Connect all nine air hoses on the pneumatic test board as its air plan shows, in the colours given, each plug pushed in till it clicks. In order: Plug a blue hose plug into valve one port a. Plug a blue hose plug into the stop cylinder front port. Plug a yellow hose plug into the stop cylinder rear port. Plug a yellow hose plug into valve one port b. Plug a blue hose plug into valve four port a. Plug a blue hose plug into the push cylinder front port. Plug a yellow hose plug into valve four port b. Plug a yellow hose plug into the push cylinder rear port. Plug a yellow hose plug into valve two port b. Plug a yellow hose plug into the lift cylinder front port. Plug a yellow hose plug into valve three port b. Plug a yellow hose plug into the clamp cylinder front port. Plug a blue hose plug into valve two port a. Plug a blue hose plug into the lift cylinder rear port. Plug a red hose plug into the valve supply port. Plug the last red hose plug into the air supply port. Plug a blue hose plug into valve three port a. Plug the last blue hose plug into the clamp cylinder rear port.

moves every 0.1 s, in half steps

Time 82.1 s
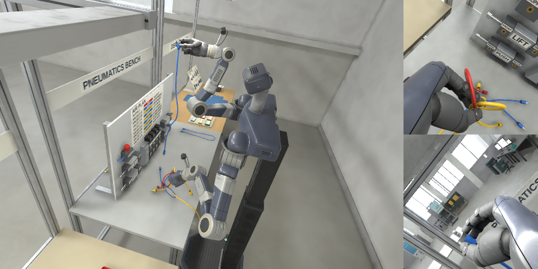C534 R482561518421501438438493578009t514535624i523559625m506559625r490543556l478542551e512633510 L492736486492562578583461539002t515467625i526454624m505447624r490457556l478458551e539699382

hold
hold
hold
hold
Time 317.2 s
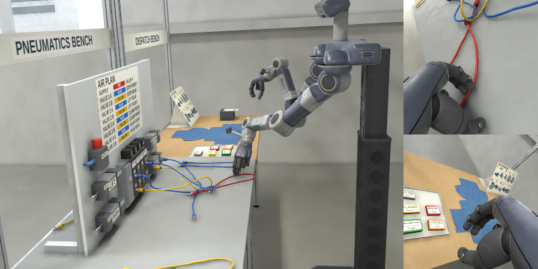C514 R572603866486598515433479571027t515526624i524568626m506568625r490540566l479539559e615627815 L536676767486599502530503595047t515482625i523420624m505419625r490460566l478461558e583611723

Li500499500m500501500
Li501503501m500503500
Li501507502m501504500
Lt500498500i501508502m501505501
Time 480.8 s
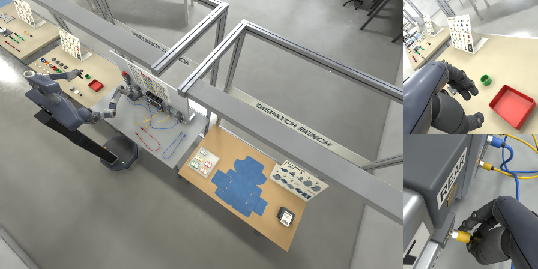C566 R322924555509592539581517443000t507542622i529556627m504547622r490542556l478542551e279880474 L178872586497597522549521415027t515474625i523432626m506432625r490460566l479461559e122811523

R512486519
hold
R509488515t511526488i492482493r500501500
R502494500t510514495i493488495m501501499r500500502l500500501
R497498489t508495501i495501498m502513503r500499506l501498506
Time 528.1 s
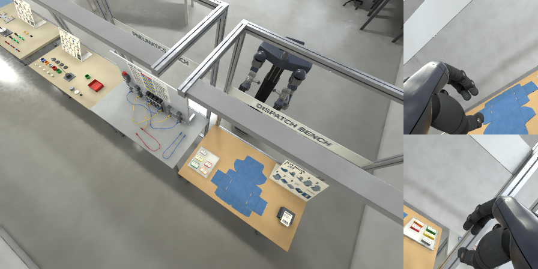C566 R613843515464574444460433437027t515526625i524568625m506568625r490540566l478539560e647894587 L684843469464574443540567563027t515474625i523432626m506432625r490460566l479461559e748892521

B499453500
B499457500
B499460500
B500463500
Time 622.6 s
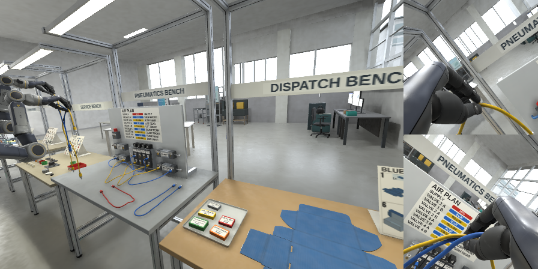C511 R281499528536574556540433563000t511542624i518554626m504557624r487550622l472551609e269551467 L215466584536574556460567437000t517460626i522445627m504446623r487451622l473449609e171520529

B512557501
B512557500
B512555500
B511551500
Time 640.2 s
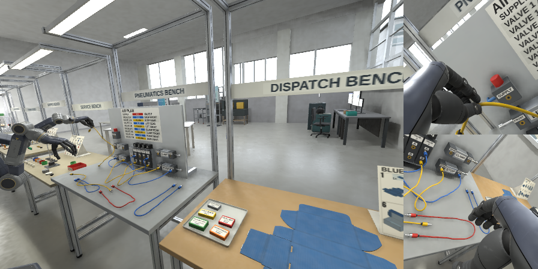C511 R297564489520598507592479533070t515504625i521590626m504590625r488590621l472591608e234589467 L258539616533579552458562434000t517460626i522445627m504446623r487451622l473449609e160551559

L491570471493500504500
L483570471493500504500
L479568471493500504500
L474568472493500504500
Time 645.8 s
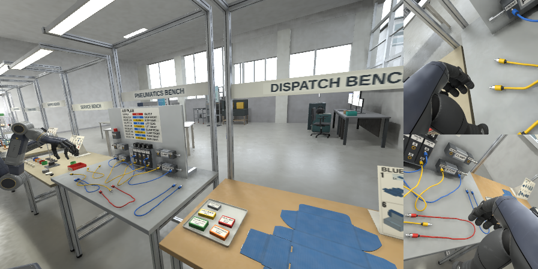C511 R296563490520598507592479533070t515504625i521590626m504590625r488590621l472591608e235589467 L207601610504600508458509410060t515491624i521416625m504416626r488415621l472413609e127583552

L399464499502484501500
L399464499502484499500
L399464499504484499500
L397464499504484501500
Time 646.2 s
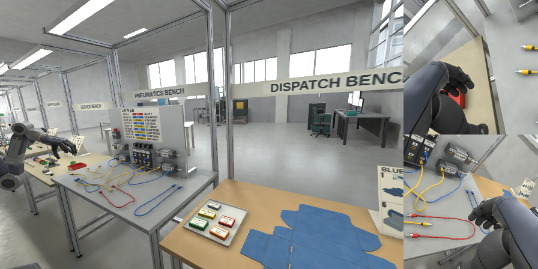C511 R296563490520598507592479533070t515504625i521590626m504590625r488590621l472591608e235589467 L183592611504599511470512405060t515491624i521416625m504416626r488415621l472413609e118588546

L397462499502484501500
L399462499502484499500
L399464499504484499500
L399464498504484501500
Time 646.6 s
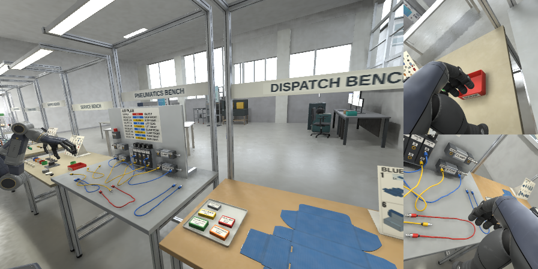C511 R296563490520598507592479533070t515504625i521590626m504590625r488590621l472591608e235589467 L161584611503599514481515403060t515491624i521416625m504416626r488415621l472413609e112591541

L399464498502484501500e474502495
L399462499502486501500
L399462499504486501500
L401462498504484501500
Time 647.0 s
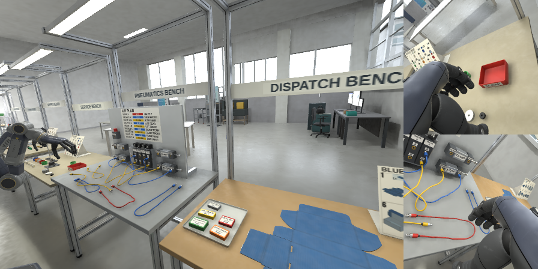C511 R296563490520598507592479533070t515504625i521590626m504590625r488590621l472591608e235589467 L139576611502599517492517402060t515491624i521416625m504416626r488415621l472413609e107592540

L401462498502484501500
L401462498504484501500
L401462498504484501500
L401462498504486501500
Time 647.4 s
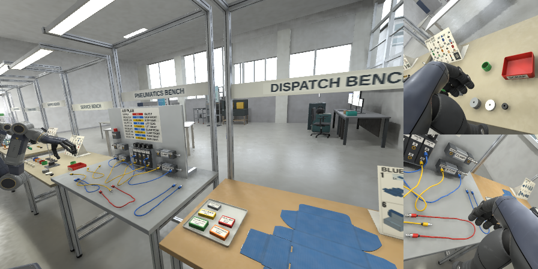C511 R296563490520598507592479533070t515504625i521590626m504590625r488590621l472591608e235589467 L120569611500598519502519402060t515491624i521416625m504416626r488415621l472413609e103591541

L401462498504486499500
L424472498502488501500
L465486499e481492509
L492496498
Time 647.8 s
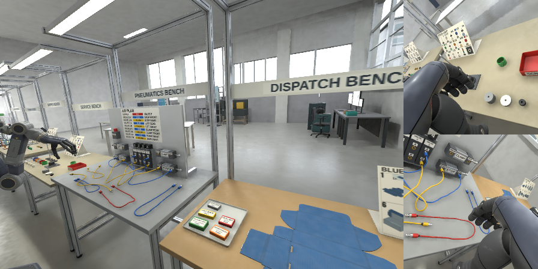C511 R296563490520598507592479533070t515504625i521590626m504590625r488590621l472591608e235589467 L105563611498598521509521403060t515491624i521416625m504416626r488415621l472413609e098588544

hold
hold
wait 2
Lt500502501i500496501m500498500r500501500
Lt500508501i501489501m501493500r500515496l501507501
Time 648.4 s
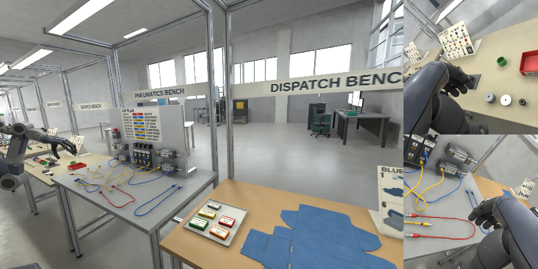C511 R296563490520598507592479533070t515504625i521590626m504590625r488590621l472591608e235589467 L105563611498598521509521403060t515491624i521416625m504416626r488415621l472413609e097588544

Lt500516499i502486500m502485500r501538478l503527496
Lt500518498i503483498m502481500r502541459l507548473
Lm502485499r503528456l505539455
Lr502509470l503519457
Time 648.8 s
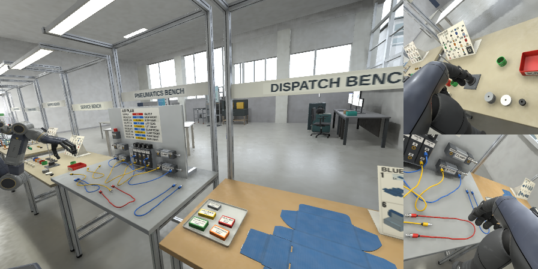C511 R296563490520598507592479533070t515504625i521590626m504590625r488590621l472591608e235589467 L105563611498598521509521403095t515508624i523397625m506399626r489456591l478453595e097588544

Ll500501476
Lm500499500r500501493l501500494
Lr500500495l500499497
Rt500498500i501502500m500501500r500499500
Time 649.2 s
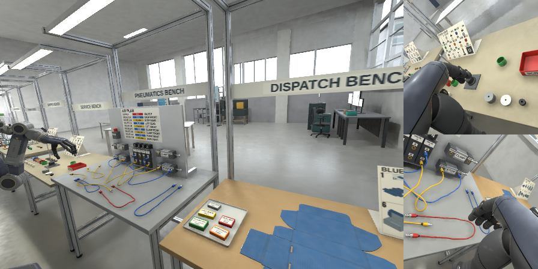C511 R296563490520598507592479533070t515504625i521590626m504590625r488590621l472591608e235589467 L105563611498598521509521403096t515512623i524394624m506394625r490461569l479462561e097588544

Rt500493500i502508500m501505500r500484496l501493502 Ll500499499
Rt500487500i502512500m501511501r501458479l504466498
Rt500486498i502511499m502514500r502455459l507448478
Ri501507499m502512500r502468454l505458456
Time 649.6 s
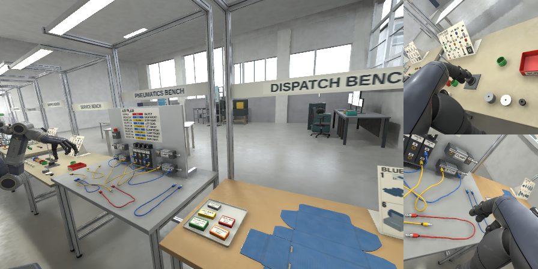C511 R296563490520598507592479533093t515493624i523602625m505600626r488550601l477557606e235589467 L105563611498598521509521403096t515512623i524394624m506394625r490460566l479461560e097588544

Rt500495499i501504499r501489468l502481456
Rr501498487l500499473
Rl500501493
Rr500500498l501500498
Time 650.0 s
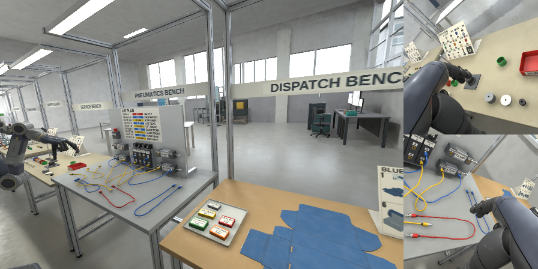C511 R296563490520598507592479533096t515487623i524606624m507607625r490540570l478538562e235589467 L105563611498598521509521403096t515512623i524394624m506394625r490460566l479461560e097588544

Rr500501496l500501497 B501501500
Rr500500498l501500498 B507507500
Rr500500498l500500498 B517517500
Rr500500499l500500499 B528527500
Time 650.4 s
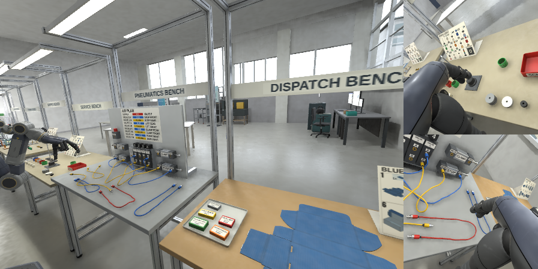C511 R296563492520598508592479533096t515488623i524606624m507607625r490540567l479539560e234589472 L104562613497598522509522403096t515512623i524394624m506394625r490460566l479461560e096588549

B534533500
B534534500
B528528500
B518518500
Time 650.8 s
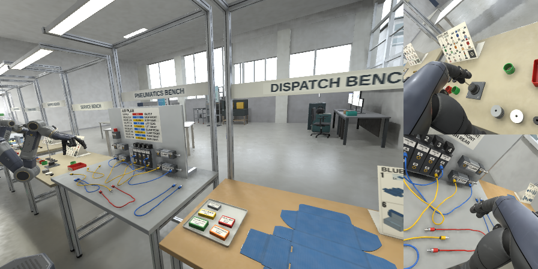C511 R291563516520598506592479533096t515488623i524606624m507607625r490540566l479539559e230589491 L099565637498598520509520402096t515512623i524394624m506394625r490460566l479461560e092588568

hold
hold
hold
hold
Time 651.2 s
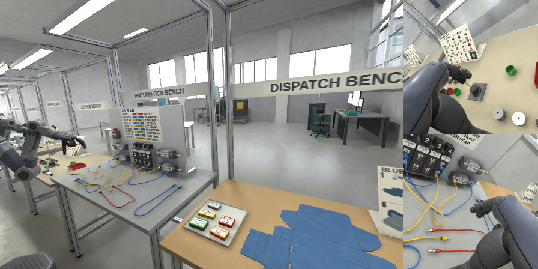C511 R291563514520598508592479532096t515488623i524606624m507607625r490540566l479539559e229589493 L099562635498598521509522403096t515512623i524394624m506394625r490460566l479461560e092588570

hold
hold
hold
hold
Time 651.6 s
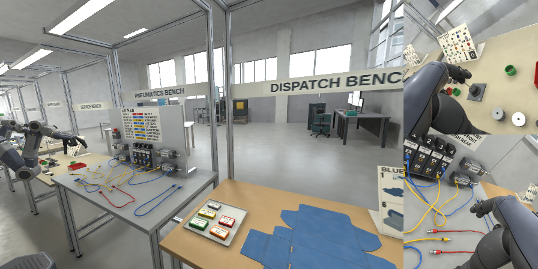C511 R291563517520598507592479533096t515488623i524606624m507607625r490540566l479539559e229589493 L099564638498598520509521403096t515512623i524394624m506394625r490460566l479461560e092588570

hold
hold
R478518534501498502500t500505501i500491501m500494500
R458536571501496504500t500512501i500485501m500488500
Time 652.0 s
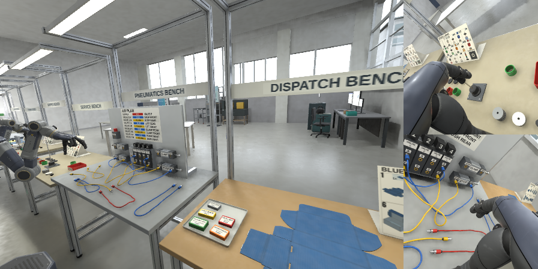C511 R289565518519598508592479533096t515489623i524604625m507606625r490540566l479539559e227590494 L099563636498598521509521403096t515512623i524394624m506394625r490460566l479461560e092588570

R446542583501496504500i500486501
R448542579501496504500t500513500i500488500m500489500
R450542578503496505500t500513500i500488500m500488500
R450542578503494505500t500514500i500489500m500488500
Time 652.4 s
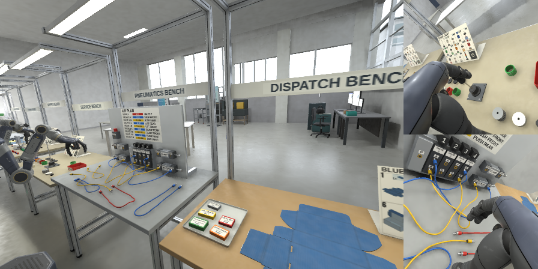C511 R279573534516598508592482536072t515503624i524588626m507592625r490540566l479539559e217594494 L099563637498598521509521403096t515512623i524394624m506394625r490460566l479461560e092588570

R450542578503494505500t500513500i500488500m500488500
R452542578501496504500t500511500i500488500m500488500
R449542580501496504500t500510500i500489500m500488500
R449542580502496507500t500509500i500494500m500489500
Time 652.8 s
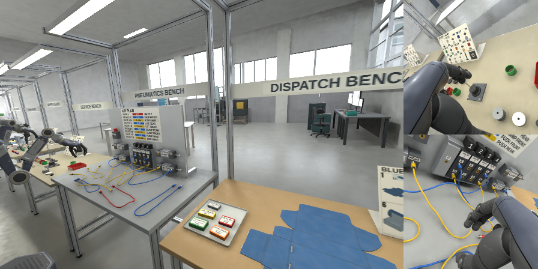C511 R267584555512599510591485539038t515519624i524571626m507575626r490540566l479539559e211595494 L099563637498598521509521403096t515512623i524394624m506394625r490460566l479461560e092588570

R450542578502496507500t500502500i500497500m500494500
R452542578503496505500t500503500m500496500
R452540578503496505500t500501500i500498500
R450540578501494504500t501509498i499495499m500495498r500500498l500500499
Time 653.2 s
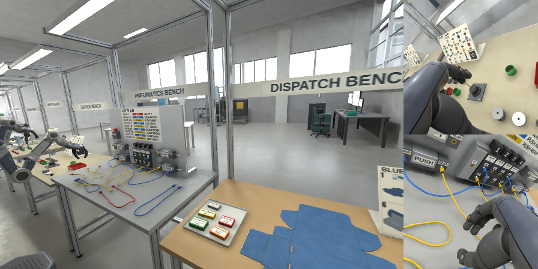C511 R256593572507599511590489541029t515524624i524568626m506568626r490540566l479539559e210595498 L099563637498598521509521403096t515512623i524394624m506394625r490460566l479461560e092588570

R450542578501494504500t500502499i500499499m500499499r500501500l501500500
R452542578503496505500t500500501i500501500m500501500r500500501
R452542578503496505500t499497501r500500501l500500501
R450540578503496505500
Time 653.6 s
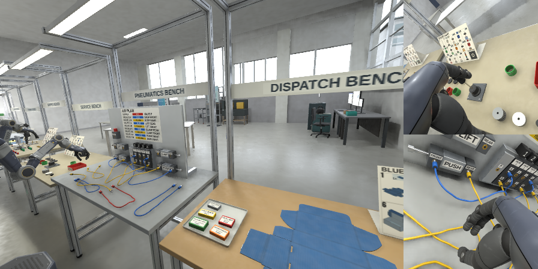C511 R246602588504599512589491544025t515526624i523567625m506567625r490540566l479539559e210593504 L099563637498598521509521403096t515512623i524394624m506394625r490460566l479461560e092588570

R451540576503496505500i500501500
R452540576502496507500
R452540578502496507500
R452540578503496505500
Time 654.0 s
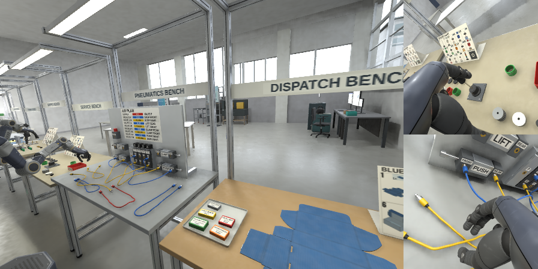C511 R234612608498599513588495547027t515526624i523568625m506568625r490540566l478539560e209589514 L099563637498598521509521403096t515512623i524394624m506394625r490460566l479461560e092588570

R456538571501496504500
R461532560501496504500
R476516535
R494504509
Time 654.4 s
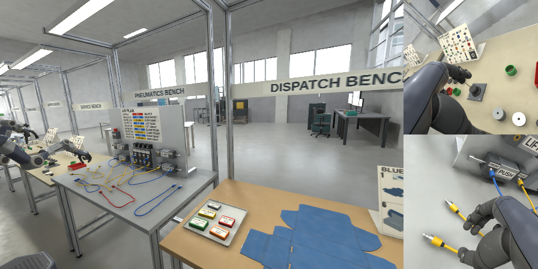C511 R226619621496599513587498549027t515526624i523568625m506568625r490540566l478539560e207583523 L099563637498598521509521403096t515512623i524394624m506394625r490460566l479461560e092588570

hold
hold
hold
hold
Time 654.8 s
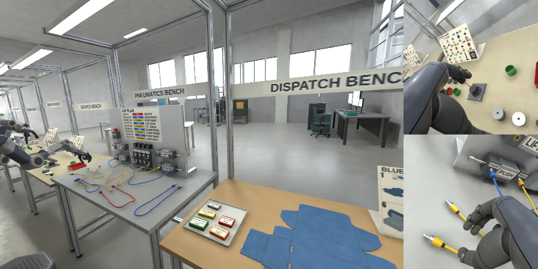C511 R226619621496599513587497549027t515526624i523568625m506568625r490540566l478539560e207583523 L099563637498598521509521403096t515512623i524394624m506394625r490460566l479461560e092588570

R503498497
hold
R503500497
hold
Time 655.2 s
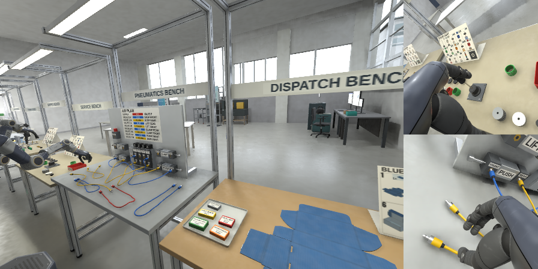C511 R226619621496599513587497549027t515526624i523568625m506568625r490540566l478539560e207583523 L099563637498598521509521403096t515512623i524394624m506394625r490460566l479461560e092588570

hold
hold
R492520512
R483544526
R480556530
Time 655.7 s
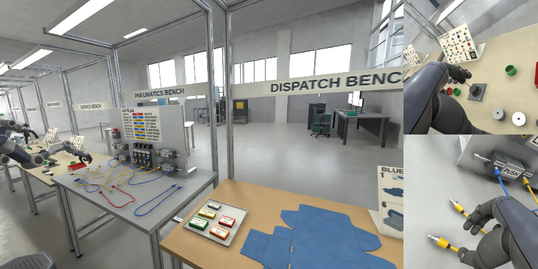C511 R224624624495599513587498549027t515526624i523568625m506568625r490540566l478539560e206582525 L099563637498598521509521403096t515512623i524394624m506394625r490460566l479461560e092588570

R484554529
R490546516
R495538505
R498528499
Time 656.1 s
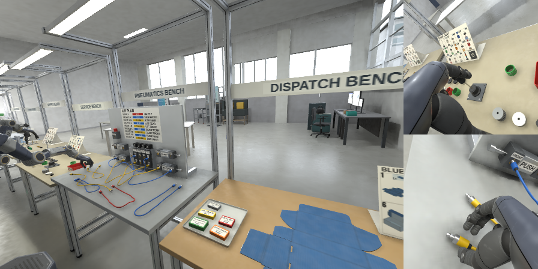C511 R222634629496599513587498549027t515526624i523568625m506568625r490540566l478539560e204578529 L099563637498598521509521403096t515512623i524394624m506394625r490460566l479461560e092588570

R501520496
R501510496
hold
hold
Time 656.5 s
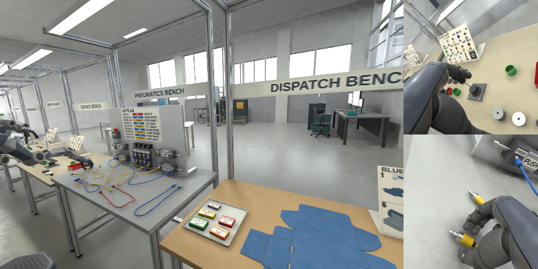C511 R222638629496599513587497549027t515526624i523568625m506568625r490540566l478539560e204578530 L099563637498598521509521403096t515512623i524394624m506394625r490460566l479461560e092588570

Rt500505500i500496500m500496500
hold
Ri500496500m500495500
Rt500504500i500495500m500496500
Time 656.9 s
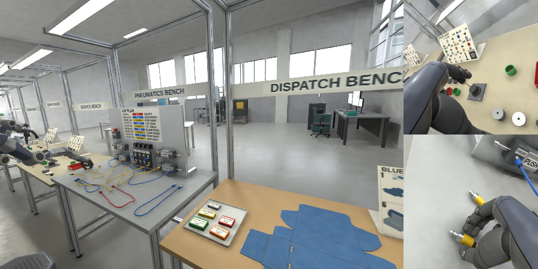C511 R222638629496599513587497549018t515530624i523564625m506563625r490540566l478539560e204578530 L099563637498598521509521403096t515512623i524394624m506394625r490460566l479461560e092588570

Rt500504500m500496500
Ri500495500m500496500
Rt500504500i500495500m500496500
Rt500499500i500499500m500496500
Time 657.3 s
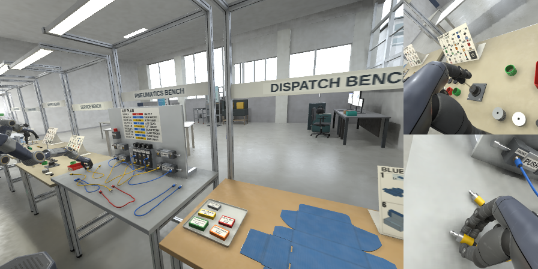C511 R222638629496599513587497549012t515532625i524559626m507560625r490540566l478539560e204578530 L099563637498598521509521403096t515512623i524394624m506394625r490460566l479461560e092588570

R502492494t501509498i499496499m500497499r500500499l501500499
R505478491t502519494i498492497m499494497r500500497l501500497
R508456488t503527489i498489495m499491495
R509436484i498488495m499490495r500500497l501500497e516508486
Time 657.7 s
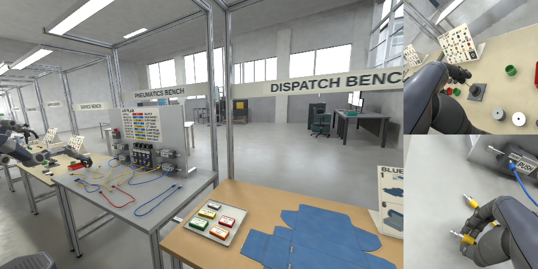C511 R223631627496599513587497549009t515535624i523559625m506559625r490540564l479539557e205580528 L099563637498598521509521403096t515512623i524394624m506394625r490460566l479461560e092588570

R506440485t503525490i498486495m499488494r500500497l501500497
R503470490500498500500m499487494r500500497
Rr500500497l500500498
Rr500500497l500500498
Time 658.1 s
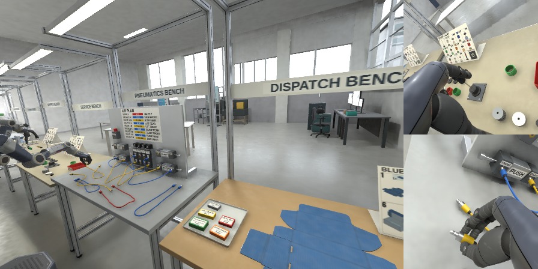C511 R223626626496599513587497550009t515535624i523559626m506559625r490540560l479539554e207581526 L099563637498598521509521403096t515512623i524394624m506394625r490460566l479461560e092588570

hold
R493490486
R481474464r500501498l500501499
R471464447
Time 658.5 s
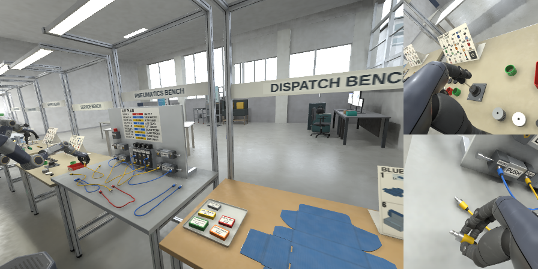C511 R220622622495599514587497550009t515535624i523559626m506559625r491540558l479540553e206583524 L099563637498598521509521403096t515512623i524394624m506394625r490460566l479461560e092588570

R466462441
R466462443r499501499l500501499
R465464445
R475472456
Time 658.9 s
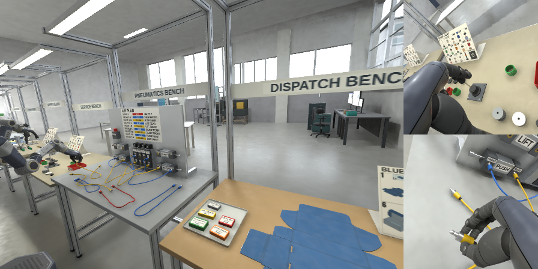C511 R213614610496599514587497550009t515535624i523559626m506559625r490541557l478541551e204589515 L099563637498598521509521403096t515512623i524394624m506394625r490460566l479461560e092588570

R488486476r500502499l500501499
R498496493
hold
hold
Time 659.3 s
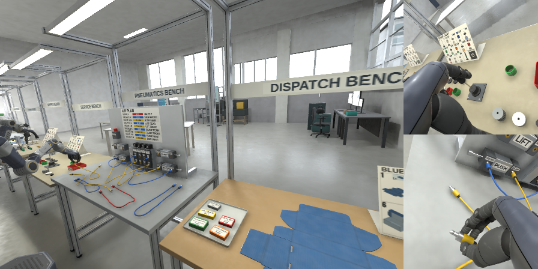C511 R212614609496599514587497550009t515535624i523559626m506559625r490543556l478542551e204589514 L099563637498598521509521403096t515512623i524394624m506394625r490460566l479461560e092588570

hold
B502498500
B508491500
B515481500
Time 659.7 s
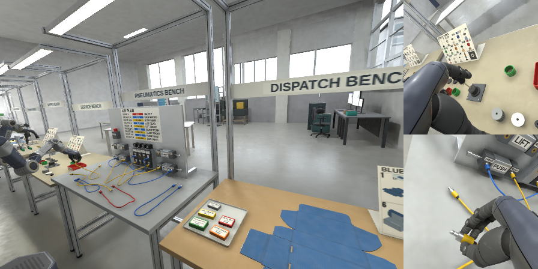C511 R214613609496599514587497550009t515535624i523559626m506559625r490543556l478542551e206589514 L101563637498598521510521403096t515512623i524394624m506394625r490460566l479461560e094588571

B523472500
B529464500
B535457500
B538453500
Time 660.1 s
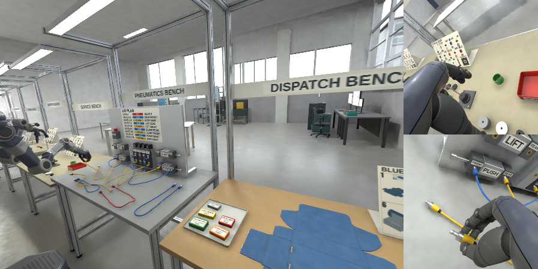C511 R237614612495599514587497550009t515535624i523559626m506559625r490543556l478542551e225589517 L124563640498598521509521403096t515512623i524394624m506394625r490460566l479461560e113588573

B539451500
B539452500
Rt502524490 B537454500
B534458499
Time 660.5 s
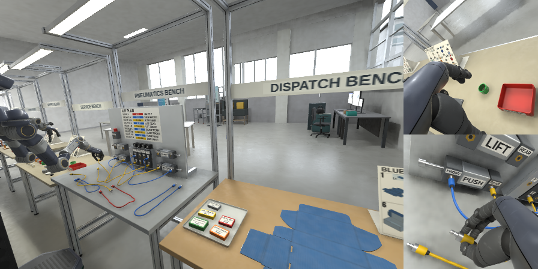C511 R264614615495599513587497550009t515535624i523559626m506559625r490543556l478542551e252589520 L151563643498598521509521403096t515512623i524394624m506394625r490460566l479461560e140588576

B529464499
B523472500
B515481500
B507491500
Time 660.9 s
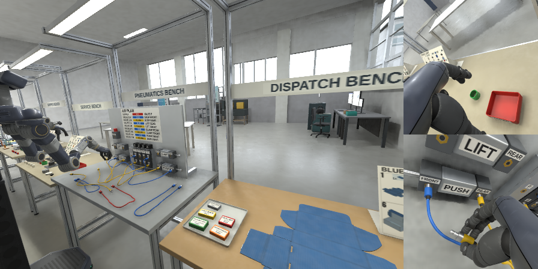C511 R279614616495599514587498550009t514535624i523559626m506559625r490543556l478542551e268589522 L166563645497598521509521403096t515512623i524394624m506394625r490460566l479461560e156588578

hold
hold
hold
hold
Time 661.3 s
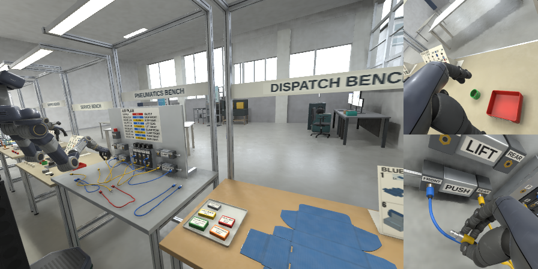C511 R277613616496599513587497550009t514535624i523559626m506559625r490543556l478542551e269589522 L163563644498598521509521403096t515512623i524394624m506394625r490460566l479461560e157588578

hold
hold
hold
hold
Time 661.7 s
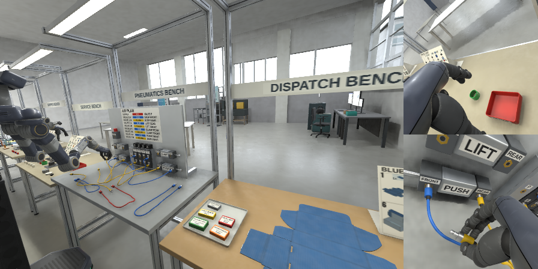C511 R278614616495599513587497550009t514535624i523559626m506559625r490543556l478542551e269589522 L165563645498598521509521403096t515512623i524394624m506394625r490460566l479461560e157588578

hold
hold
R521484475501510502500
R543468449503520505500
